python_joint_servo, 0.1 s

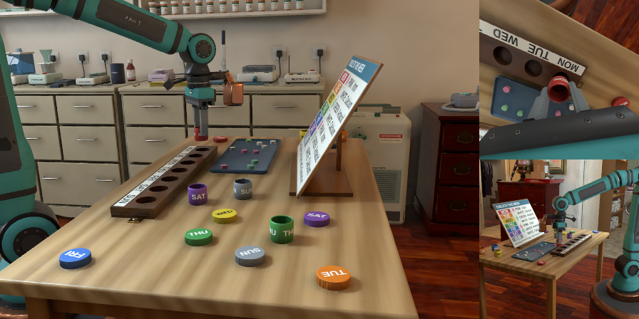R joints -23 -9 121 0 68 4, 501 190 843, 0 0 -100, -34 94 0, 38. Camera 489 -1068 1091, 9 96 -26, 99 -10 -3
arm.servo_j([-0.409, -0.156, 2.117, -0.005, 1.179, 0.062])
arm.gripper.move(0.038)

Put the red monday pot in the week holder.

arm.servo_j([-0.416, -0.144, 2.132, 0.001, 1.149, 0.068])
arm.gripper.move(0.028)
